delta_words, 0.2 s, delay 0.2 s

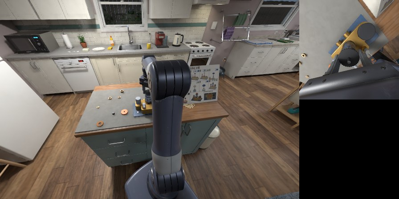R -6 435 553, 0 100 1, 93 1 -36, 56. Base. Camera 1499, 0 67 74, 100 0 0

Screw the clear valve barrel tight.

R left 1 cw 31 close 10
